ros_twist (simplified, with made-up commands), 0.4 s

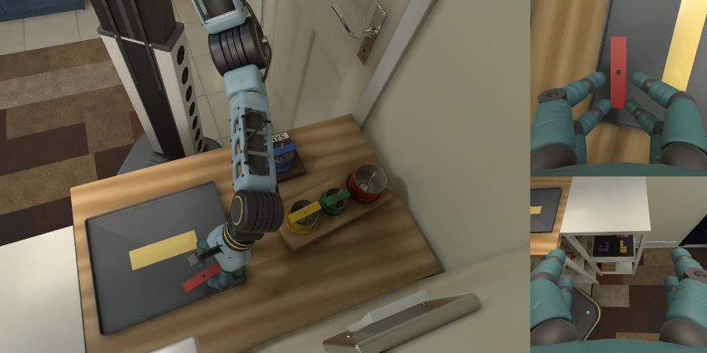R 391 -289 248, 60 48 -65, 59 -81 -5, 112, tips 19 -66 131, 19 66 131, -19 66 131, -19 -66 131. L 444 421 65, 31 -28 -91, -67 -74 0, 27, tips 19 22 131, 19 -22 131, -19 -16 132, -19 15 133. Base. Camera 546 514 734, -45 -7 -89, -27 96 6

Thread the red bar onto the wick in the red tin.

right_twist: {linear: {x: -0.001, y: 0.000, z: 0.000}, angular: {x: 0.00, y: 0.00, z: 0.00}}
right_gripper: {position: 0.112}
right_thumb: {thumb_x: 0.000, thumb_y: 0.000, thumb_z: 0.000}
right_index: {index_x: 0.000, index_y: 0.000, index_z: 0.000}
right_middle: {middle_x: 0.000, middle_y: 0.000, middle_z: 0.000}
right_ring: {ring_x: 0.000, ring_y: 0.000, ring_z: 0.000}
left_twist: {linear: {x: -0.049, y: 0.048, z: 0.059}, angular: {x: 0.01, y: -0.03, z: 0.73}}
left_gripper: {position: 0.028}
left_thumb: {thumb_x: 0.000, thumb_y: 0.000, thumb_z: 0.000}
left_index: {index_x: 0.000, index_y: 0.000, index_z: 0.000}
left_middle: {middle_x: 0.000, middle_y: 0.000, middle_z: 0.000}
left_ring: {ring_x: 0.000, ring_y: 0.000, ring_z: 0.000}
cmd_vel: {linear: {x: 0.000, y: 0.000}, angular: {z: 0.000}}
